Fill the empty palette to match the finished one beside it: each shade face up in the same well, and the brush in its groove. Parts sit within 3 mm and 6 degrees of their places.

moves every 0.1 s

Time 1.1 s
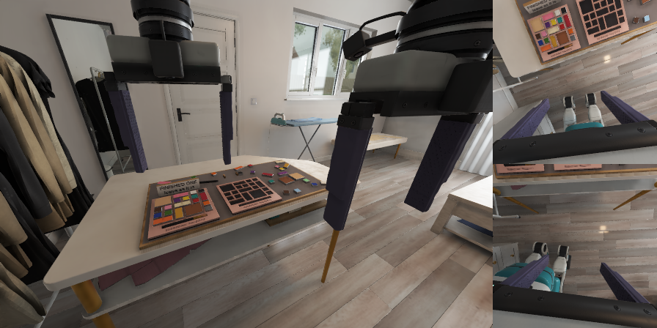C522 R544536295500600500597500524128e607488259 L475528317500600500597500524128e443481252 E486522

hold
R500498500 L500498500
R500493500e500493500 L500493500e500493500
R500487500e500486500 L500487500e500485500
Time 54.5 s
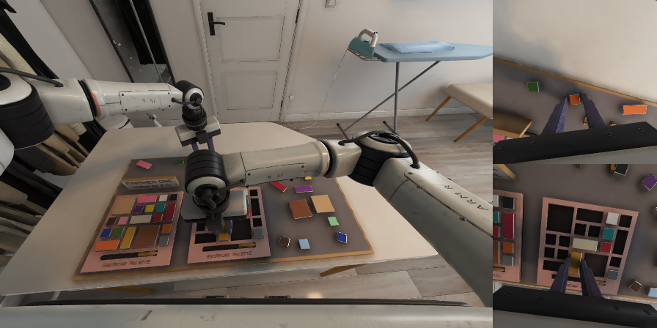C550 R484620290500600500600500508024e558556302 L462622355500600500587500549036e416532300 E500550

R500500500500499500508
R500500500500500500500
hold
hold
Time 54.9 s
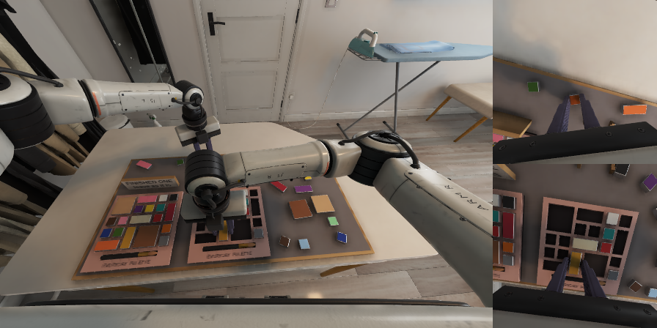C550 R484620290500600500600500509032e558556302 L462622355500600500587500549024e416532300 E500550

hold
R500497500
R500491500 L500500500500500500493
R503486502 L500500500500500500504
R507483505500499500500
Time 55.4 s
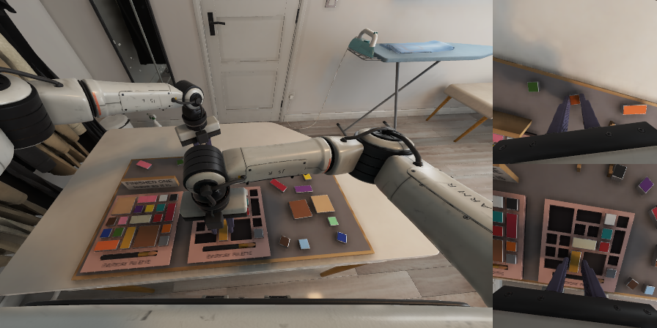C550 R484617290500600500600500509032e558554302 L462622355500600500587500549024e416532300 E500550

R514486512500498500504
R523491519500497500500
R531495526500495500500
R539496532500494500500
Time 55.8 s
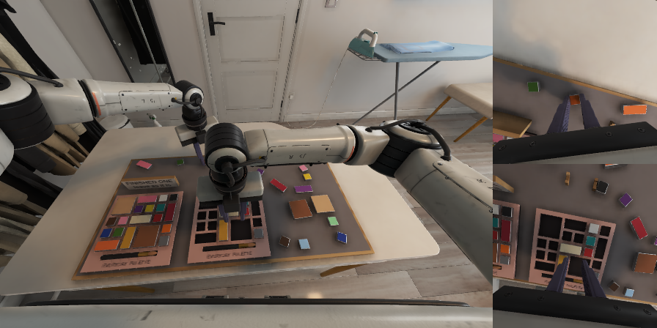C550 R494612298500600500599500514032e569551303 L462622355500600500587500549024e416532300 E500550

R544496536500493499500 L502493498
R547497539500493499500 L505482493500502500500
R548498540500493500500 L511479485500503500500
R549499540500493500500 L518486476499505500500
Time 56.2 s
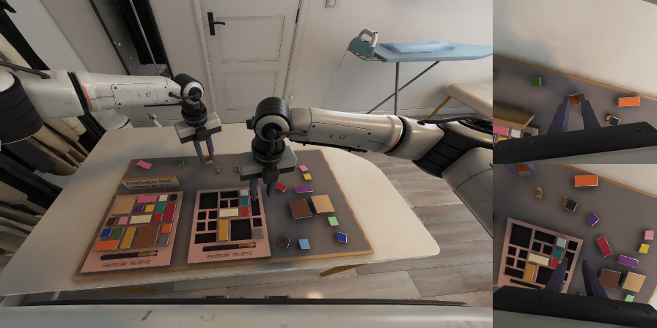C550 R514611315499600500597501524036e587548299 L464616352500600501589499546024e414528299 E500550

R549500540500493499500 L525493468499506500500e502486499
R549501541501493499500 L530495461500508500500e504488500
R547502540501492500500 L534496455500509500500e507490501
R545504538500493500500 L537497452499510500500e511492502
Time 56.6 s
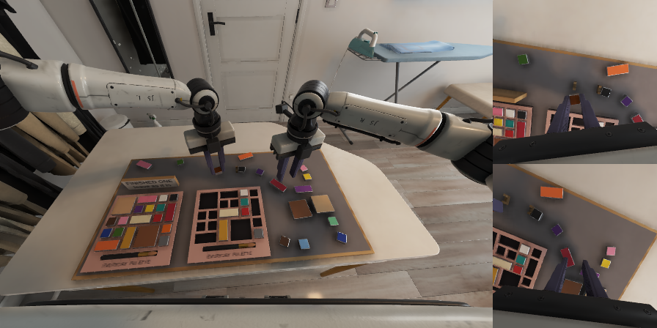C550 R535612333499600500594501535036e599546293 L477613336500600501593500536024e416522299 E500550

R541505534500494499500 L539500451499510500500e518493504
R535505528501495499500 L539501451499510500500
R526504521501496499500 L537502451499510500500
R517504514501497500500 L535503453499510499500
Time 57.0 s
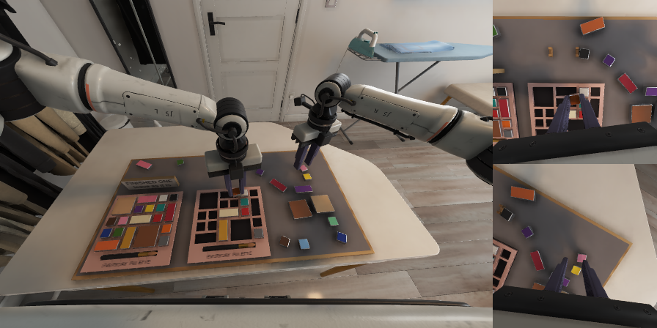C550 R550613345500600499591501542036e603545291 L494613314499600501598501521024e425520301 E500550

R509503508 L532504458499508499500
R504501503 L528504465499507500500
L521504473500506500500
L513503482500504499500
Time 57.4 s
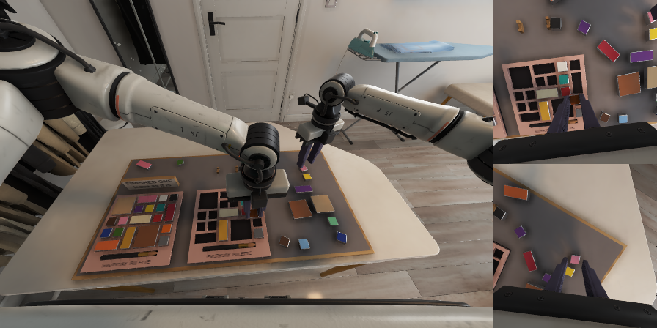C550 R553614347499600500590501543036e603546291 L506615298499600500599501510024e436520303 E500550

L507502490
hold
hold
hold
L500500500
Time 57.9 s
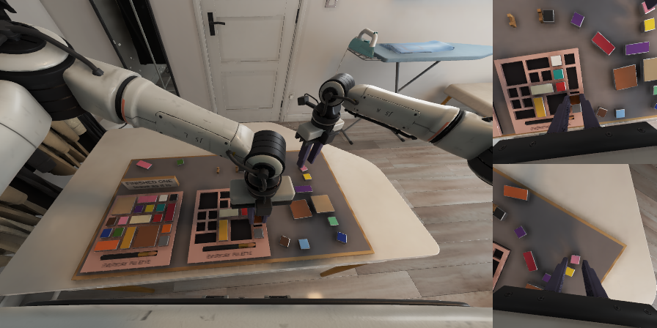C550 R553614347500600500590500543036e603545291 L508616296500600500600500509024e438521303 E500550

hold
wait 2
R500507500500501500500 L500503500
R501513500500502500500 L501506500
R501515500 L501507500e504501500
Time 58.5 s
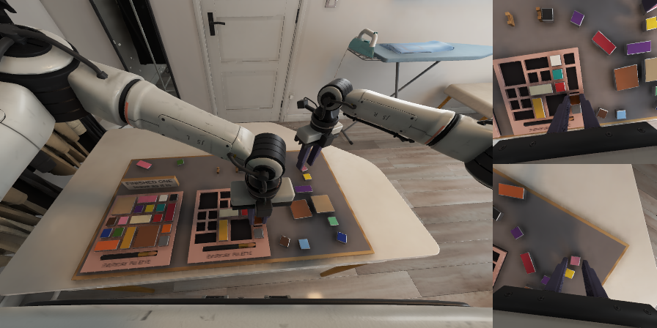C550 R553618347500600500591500541036e603547291 L508617296500600500600500509024e439522303 E500550

R500514500 L500507500
R500510500 L500507500
R500506501 L500507500
R500503500 L500504500
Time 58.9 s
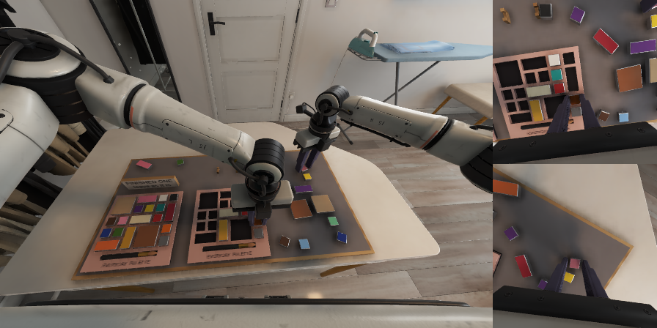C550 R553621347500600500591500541036e603549291 L508620296500600500600500509024e439522303 E500550

hold
L500500500
hold
R500500500500500500482 L500500500500500500510
L500500500500500500508
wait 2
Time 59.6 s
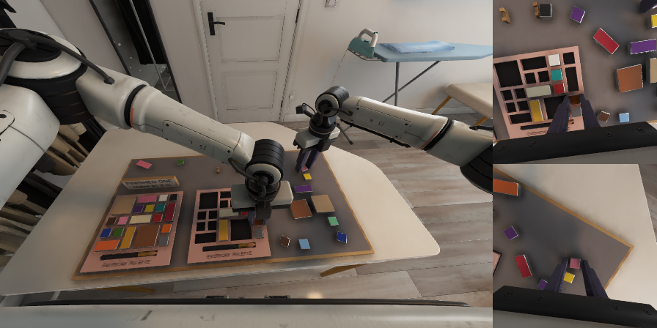C550 R553622347500600500591500541029e603549291 L508620296500600500600500509024e439523303 E500550

hold
hold
L500499500
R500500500500500500493 L500494500
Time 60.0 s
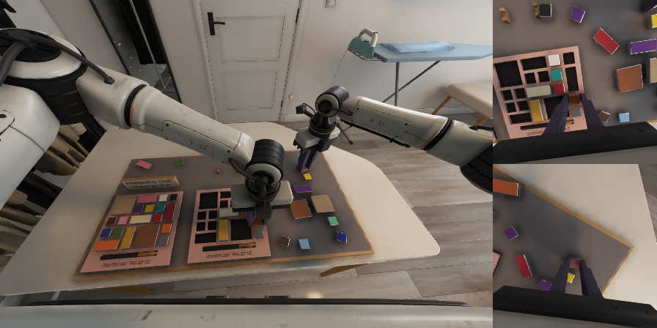C550 R553622347500600500591500541024e603549291 L508620296500600500600500509032e439523303 E500550

L499488500
L495485503500499500500
R499498500500501499500 L488485506500496500504
R495488497500504499500 L478489511500493500500
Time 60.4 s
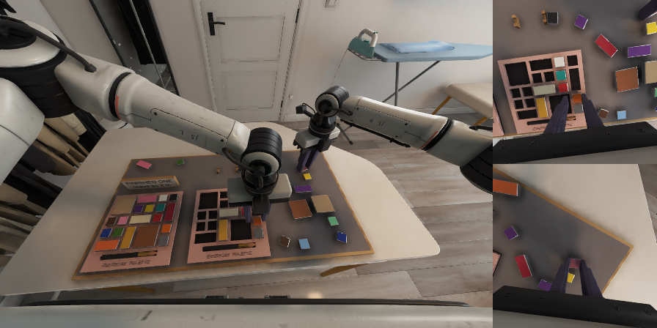C550 R553621347500600500591500541024e602549291 L506614297500600500599500511032e435519302 E500550

R488479493500508500500 L469494516499491501500
R479482488500515500500 L459496522499488501500
R469491483499521500500 L452496525500485500500e456495489
R459495477499527500500 L446497528500484500500e451494484
